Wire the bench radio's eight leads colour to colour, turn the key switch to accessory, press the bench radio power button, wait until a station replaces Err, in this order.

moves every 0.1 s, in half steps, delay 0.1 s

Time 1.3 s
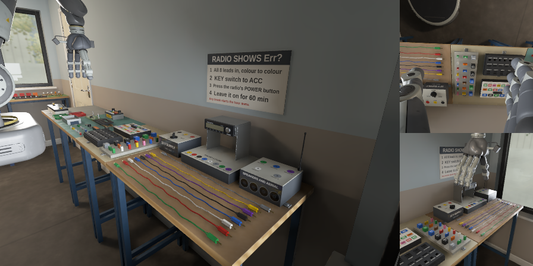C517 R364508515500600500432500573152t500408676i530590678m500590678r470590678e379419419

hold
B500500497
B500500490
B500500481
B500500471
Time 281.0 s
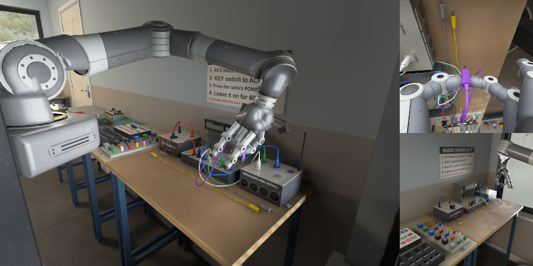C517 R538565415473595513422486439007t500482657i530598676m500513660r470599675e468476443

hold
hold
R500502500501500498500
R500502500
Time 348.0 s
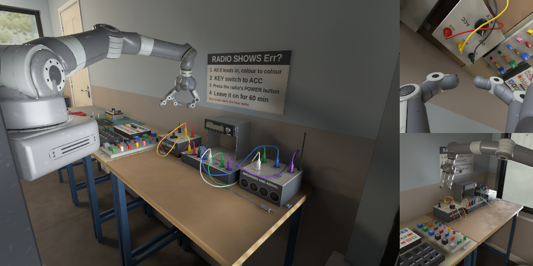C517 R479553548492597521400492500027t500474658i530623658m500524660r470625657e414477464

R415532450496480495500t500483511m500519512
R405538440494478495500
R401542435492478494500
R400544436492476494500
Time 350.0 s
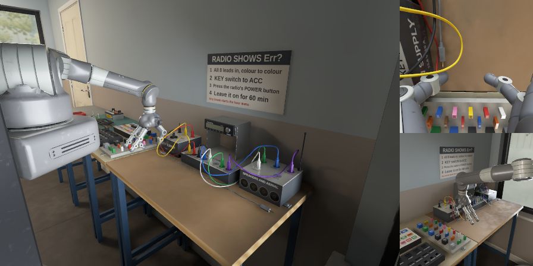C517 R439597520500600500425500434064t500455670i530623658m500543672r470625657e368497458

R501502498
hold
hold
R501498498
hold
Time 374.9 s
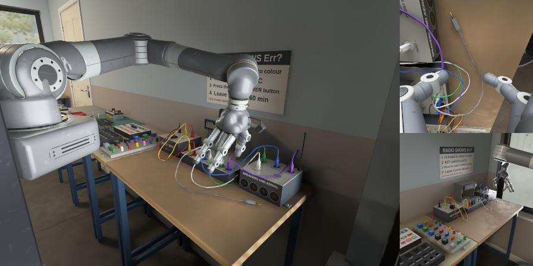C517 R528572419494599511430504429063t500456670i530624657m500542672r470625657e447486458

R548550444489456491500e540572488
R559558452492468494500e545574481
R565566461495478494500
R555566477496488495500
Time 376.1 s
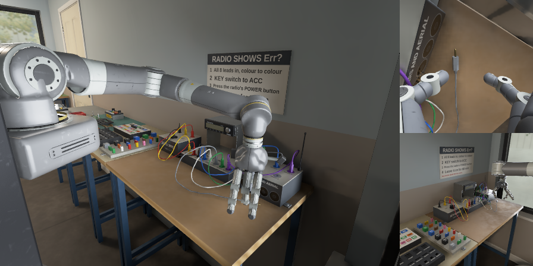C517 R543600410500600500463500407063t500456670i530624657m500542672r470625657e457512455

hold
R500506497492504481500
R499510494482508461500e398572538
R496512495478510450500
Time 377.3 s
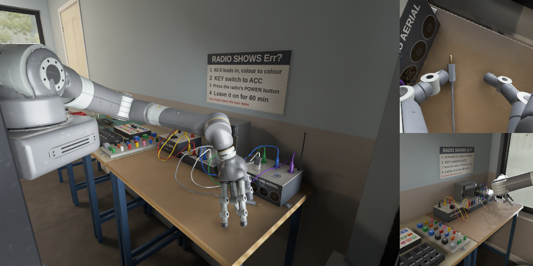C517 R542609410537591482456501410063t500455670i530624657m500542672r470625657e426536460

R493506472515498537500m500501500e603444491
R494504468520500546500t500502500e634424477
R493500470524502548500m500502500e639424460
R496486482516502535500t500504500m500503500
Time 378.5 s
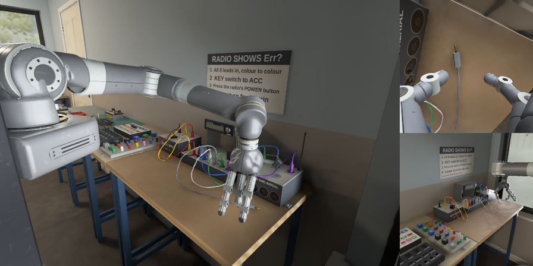C517 R539600407500600500455500411064t500456670i530624657m500543672r470625657e455512456

R507512498500496500500t500505492m500495493
R515522497500490500500m500495492
R515526497500488500500t500503494m500496493
R511526499500490500500t500501496m500496495
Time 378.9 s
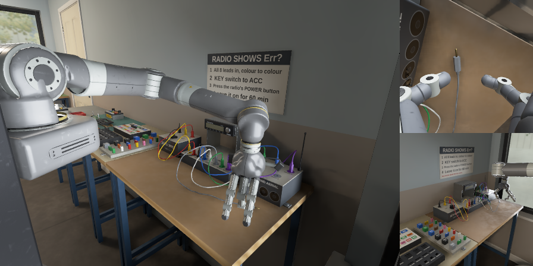C517 R541604406500600500460500408051t500461662i530624657m500535663r470625657e457514454

R506520502500492500500t500501497m500496497
R502516504500494500500t500501497m500496499
R502516507t500502498m500495500e496518499
R502516507t500503499m500495500
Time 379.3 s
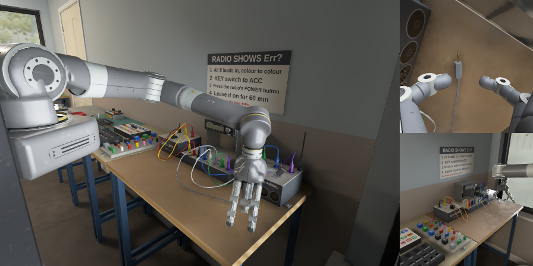C517 R542608407499600500465500407045t500463658i530624657m500531660r470625657e458516453

R502516507t500504500m500495500
R502516504t500504501m500495500
R502514504m500495500
R502512504t500506500m500495500
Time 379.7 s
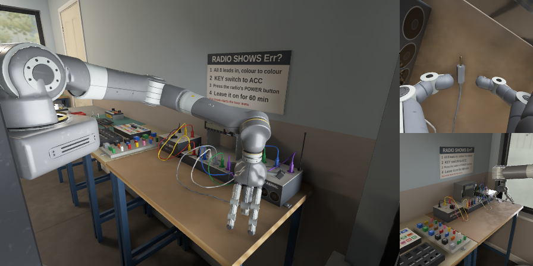C517 R543612408500600500464500407034t500467658i530624657m500525660r470625657e458520453

R501508506m500495500
R501506506t500505500m500495500
R501504506t500504500m500495500
R502502504t500504500m500495500
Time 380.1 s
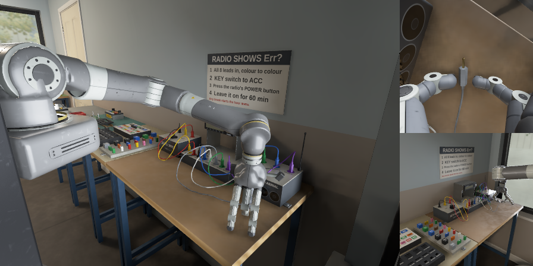C517 R543613409500600500465500407024t500472658i530624657m500520660r470625657e458520453

R502502504t500504500m500495500
R502502504t500504500m500495500
R502502504t500505500m500495500
R502502504t500505500m500496500
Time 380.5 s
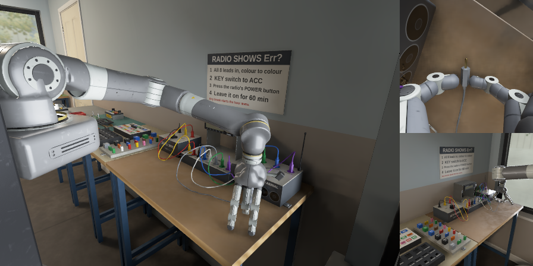C517 R543613410500600500464500407013t500477658i530624657m500513660r470625657e458520453

Rt500505500m500496500
Rt500501500m500499500
Rt500502499i500498502m500496498r500498502
Rt500503498i500494505m500494497r500493506
Ri500493506r500493506
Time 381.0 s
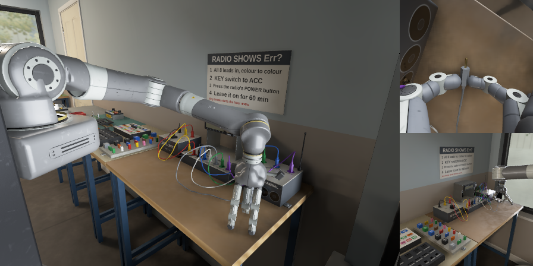C517 R544613410500600500464500407009t500479658i530623659m500512660r470623658e458520453

R500498497i500492506r500492506
R496496495i500492506r500492506
R489492489500504500500t500503499i500492506r500492506
R479490479500510500500t500503499i500493505m500496499r500492505
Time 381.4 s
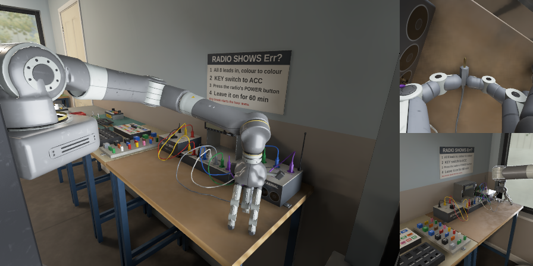C517 R542612409499600500463500407006t500480657i530615665m500509659r470615665e457520453

R466488466501516498500t500504499i500493505m500495498r500493505
R454488458501522498500i500492505m500494498r500493505
R442488451500526500500t500505498i500492505m500493497r500492505e484490511
R433490446499530502500t500506498i500492504m500492496e481494511
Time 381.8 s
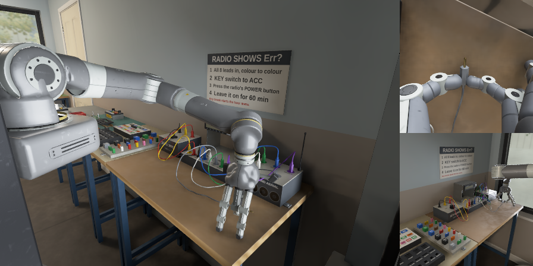C517 R534610401501600500451501413006t500480658i530607670m500509660r470607670e455518455

R423496446499532502500i500493504r500495503
R415500447499532502500i500493503r500495503
R410502446499532502500
R412502448500532500500i500496502e484492508
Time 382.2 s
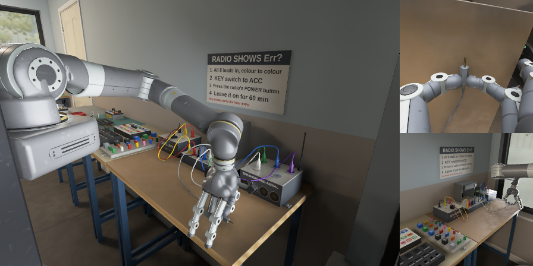C517 R514609388501600500429500429005t500481658i530597675m500509660r470600675e449515458

R418502450500532503500e490496507
R430502454500528503500
R464504462499518502500
R500506470499508502500
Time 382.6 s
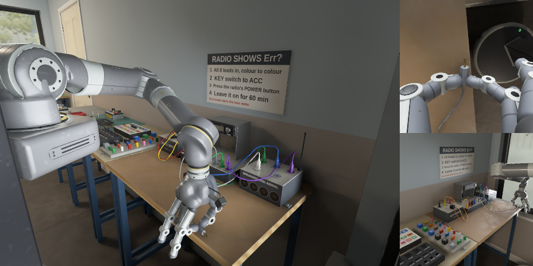C517 R500609379500600500417501444005t500481658i530596676m500509660r470599675e448514459

R521508476
R526510479
R518512486
R509514494
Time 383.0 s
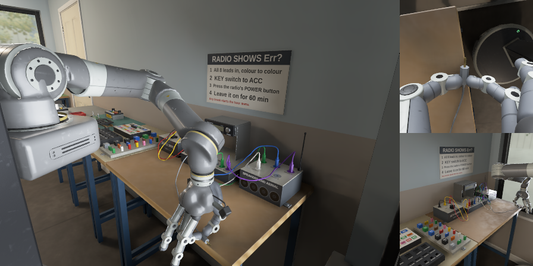C517 R504612373499600500416500446005t500481658i530595676m500509660r470599675e455516455

hold
hold
R501506498t500504498i500499500m500494497
R500504497t500501499i500499500m500498499
R498504499501502498500t500499500i500501500m500501500
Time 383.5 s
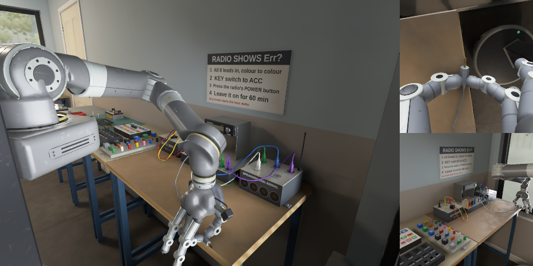C517 R504612373500600500416500446005t500481657i530595676m500510660r470599675e456516455

R497506498505502494500t500498500i500501500m500502500
R497508498509500484500t500497500m500504501
R497510498515500477500t500496501m500505501
R497512498520500470500t500496501e525496487
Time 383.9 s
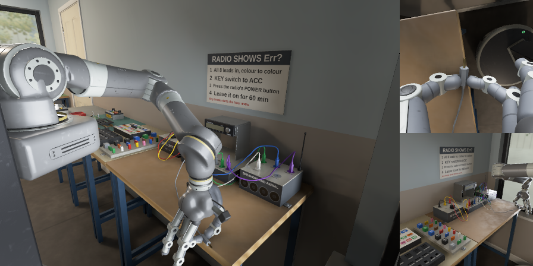C517 R504613373508600505416510446010t500478657i530596676m500512660r470599675e458515454

R498510499521500466500t500497501
R499510502520500467500t500497501
R500508503518500473500t500497502
R502504501511500483500t500497502
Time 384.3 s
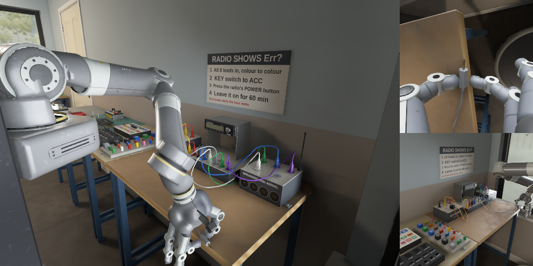C517 R504615373531593520422537450016t500476656i530596676m500515660r470599675e466513448

hold
R500502500
hold
hold
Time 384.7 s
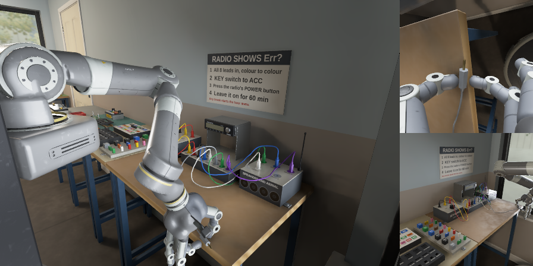C517 R505615373536590523424543451017t500475657i530596676m500515660r470599675e468513447

hold
Rt500500502
hold
Rt500506501i500529481m500495500r500526482
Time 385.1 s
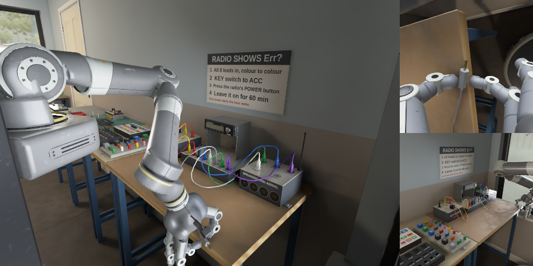C517 R505615373536590523424543451017t500475657i530596676m500515660r470599675e468513447

hold
Rt500506500m500495500
Rt500506499m500499499
Rt500507499
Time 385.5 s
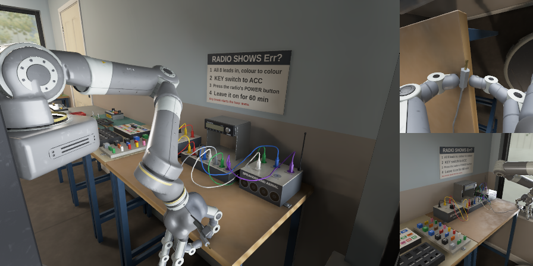C517 R505615373536590523424543451015t500476659i530623658m500514661r470623658e468513447

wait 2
Rt500506499
Rm500498499
Rt500503499m500496498
Rt500504498i500498502m500493497r500498502
Ri500496504r500496504
R498504499t500505498i500495504r500495504
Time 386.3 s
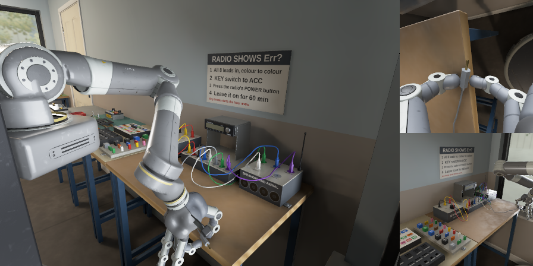C517 R505615373536590523424543451014t500477658i530623658m500515661r470623658e468512447

R497494500i500496504m500494497r500496504
R494484501498494503500i500496503r500496503
R488480503494478511500t500504499i500496503m500495497r500496503
R480482507491462516500i500497502m500494497r500497502
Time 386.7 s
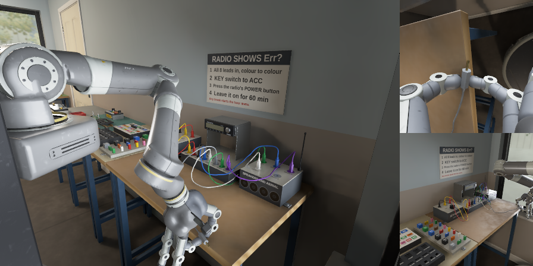C517 R503612374531592523426539445009t500480658i530615666m500512660r470615666e467512448

R474484511487446520500t500505498m500493497
R469486514485438526500i500502499m500492496r500502499
R467488517484434528500t500506498i500502499m500491496r500502499
R465490519484434528500t500506497i500501499r500501499e446552521
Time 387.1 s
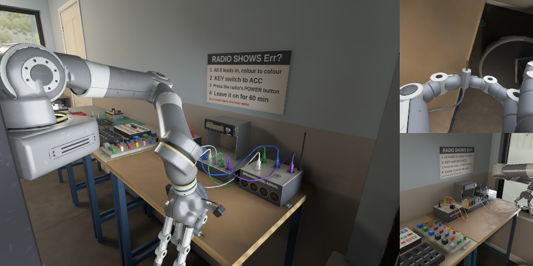C517 R497609376507597522449522417008t500481658i530612667m500512660r470612667e462517451

R464494518484434528500t500507497i500498501m500490495r500498501
R458502518484434528500i500498501m500489494r500498501
R451512521484436528500i500499500r500499500
R446522521484436528500
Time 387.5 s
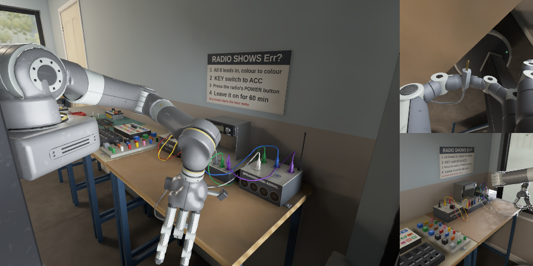C517 R487608380479598505494503400008t500481658i530606671m500512660r470606671e447529456

R447526520485436526500e398568505
R454526518486440525500e408550502
R473526515489452521500e441516505
R491524511492466517500e472496507
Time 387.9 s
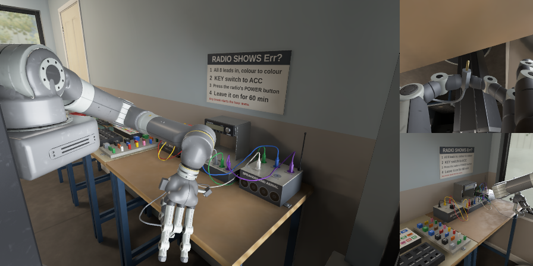C517 R476614384463590477544495410008t500481658i530603674m500512660r470603674e423542458

R500514507497482508500e490494503
hold
R500500500500500500500
hold
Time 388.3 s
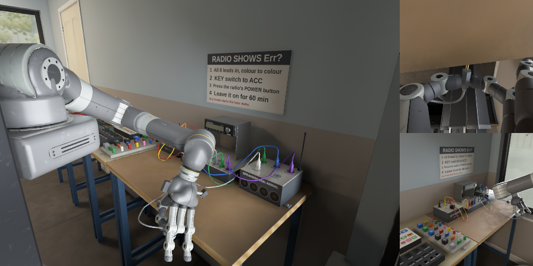C517 R476616384462588472552496414008t500481658i530603674m500512660r470603674e422541459

R503500502
R506498509499500502500
R509496514
R513488513498498493500
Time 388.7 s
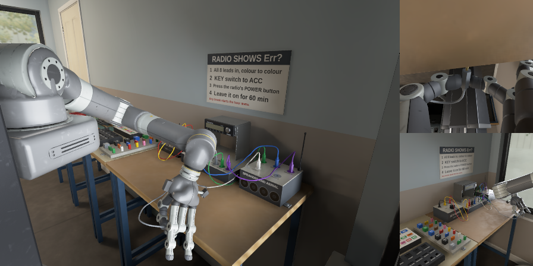C517 R477616386461588472552495415008t500481658i530603674m500512660r470603674e422541459

R514478508497496485500
R515474507496494482500
R517478511496494482500
R517482513496494482500
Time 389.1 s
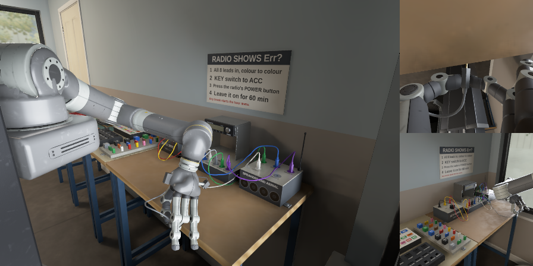C517 R480611387472591468554488416007t500481658i530603674m500512660r470603674e417540460

R518486516496496482500e461494505
R517490518495496484500e464486508
R515494517495496484500e463492502
R510494510
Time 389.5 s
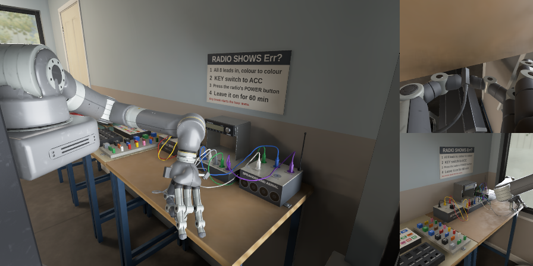C517 R485609391487592464554476419007t500481658i530603674m500512660r470603674e406539461

R503490502
R503480500500504500500
R509464502501510498500
R527444511503528500500
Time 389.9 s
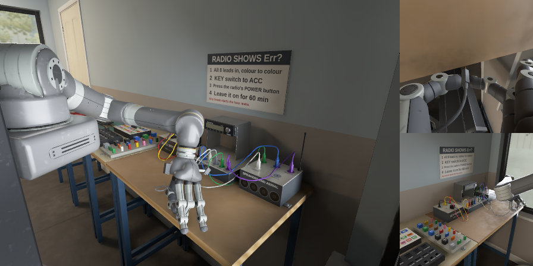C517 R485605392487592464552475418007t500481658i530603674m500512660r470603674e406538461

R547428518504546501500
R563418523506556499500e611402512
R566414525506562499500e610394501
R566410525506564499500e607384489
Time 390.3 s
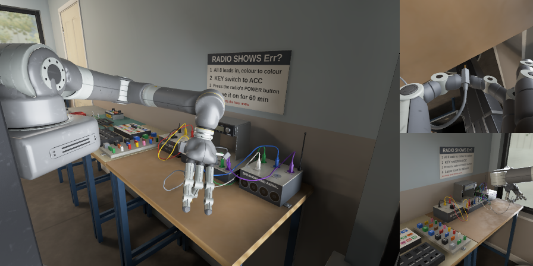C517 R496589396477594474519478404007t500481658i530603674m500512660r470603674e424521465

R571414526507564498500
R574428529507564498500
R577442531506564499500e585404454
R584460534507564498500e579422450
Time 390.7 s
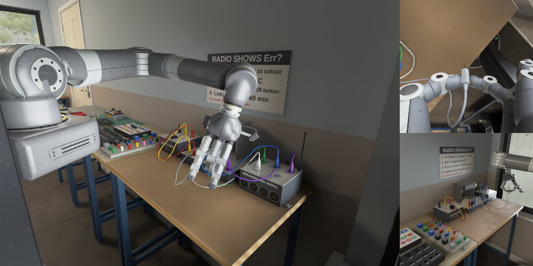C517 R512571403470595492470483406007t500481658i530603674m500512660r470603674e446495460

R589474535507564498500e574438446
R589480538508564499500e568448444
R589482538510566497500
R589482538508566496500
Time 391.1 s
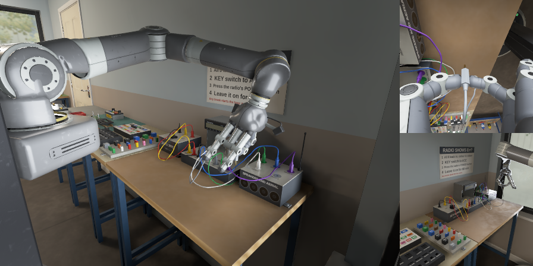C517 R534564413472595514424487436007t500481658i530603674m500512660r470603674e467478445

R588482540507564498500
R587482541507564498500
R588486540508564496500t500507496i500505497m500489495r500505497
R589494538506556495500e531508473
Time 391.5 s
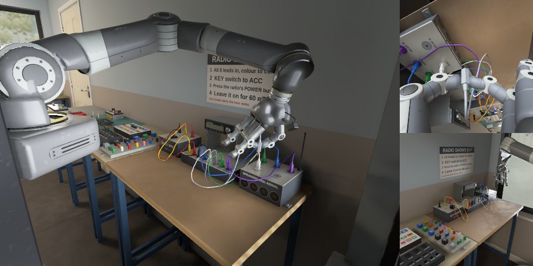C517 R552560421482594528404490473007t500481658i530603674m500512660r470603674e474473437

R586512536505544496500
R570544531504526498500
R551568522501512498500
R527580513
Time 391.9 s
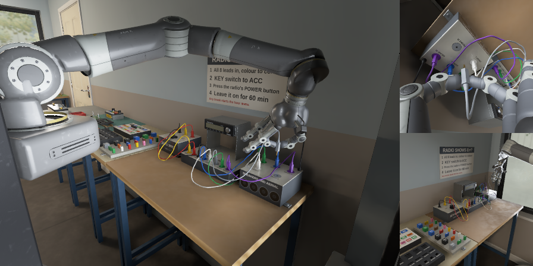C517 R571567428492594534400491501007t500482657i530607671m500512660r470607671e483480429

R510576507
R501564506
R500544503
R499522502
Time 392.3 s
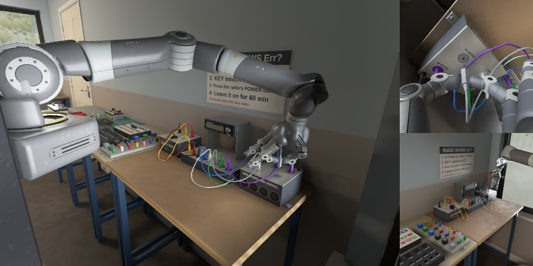C517 R573580429492594534400491501007t500482657i530607671m500512660r470607671e485487428

R497508500
hold
hold
R502506504499500502500
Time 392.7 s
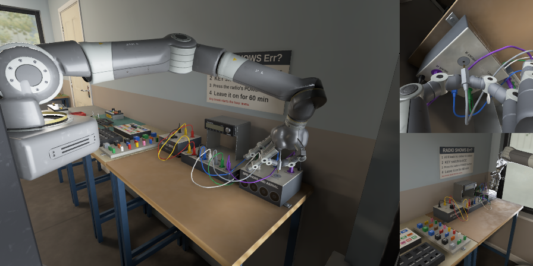C517 R572582429493594534400492501007t500482657i530607671m500512660r470607671e485489429

R501510508498500503500
R501512506498500503500
R500510500
R498508499
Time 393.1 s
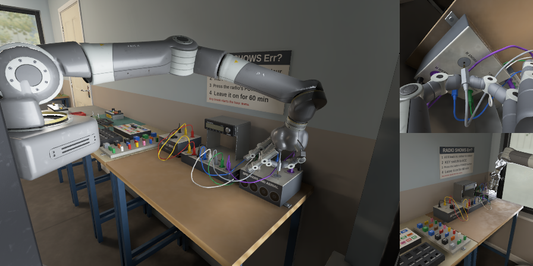C517 R573584430491594533401490501007t500482657i530607671m500512660r470607671e486491428

R498508499
R499510502
R500510500
hold
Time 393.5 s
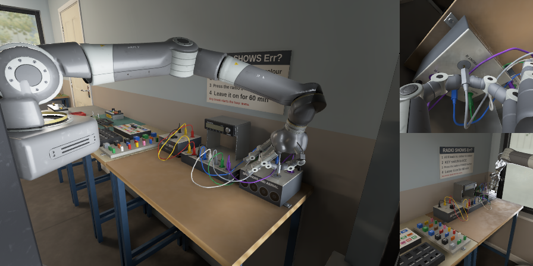C517 R573586430491594533401490501007t500482657i530607671m500512660r470607671e486491428

hold
R499502502
hold
hold
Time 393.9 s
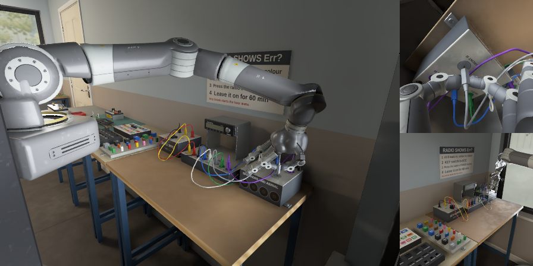C517 R573586430491594533400490501007t500482657i530607671m500512660r470607671e486492428

R500510500t500508496i500502499m500485492r500502499
R500516500t500514492i500503498m500476485r500503498e502516501
R500520500t500519489m500470479
R497524500i500501499m500470479r500501499
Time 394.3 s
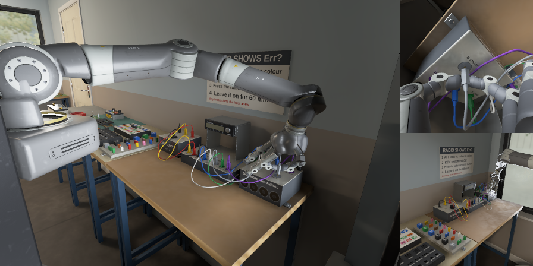C517 R573587430491594533400490501006t500482657i530609670m500512660r470609670e487493428

R497522500i500499500r500499500
R497528500i500499501
R497532500i500496502m500470479r500496502
R497534500i500494503r500493504
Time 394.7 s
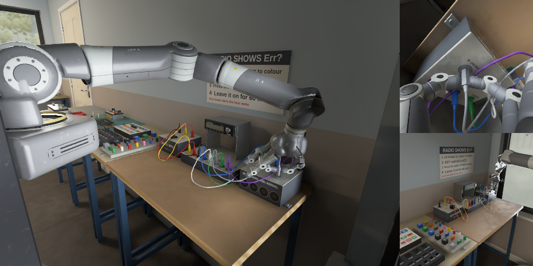C517 R573590430492594533400491501007t500483656i530608670m500512659r470607670e487495428

R497528500i500496502r500493504
Ri500495502r500494503
Ri500495503r500496502
Ri500495503r500496502
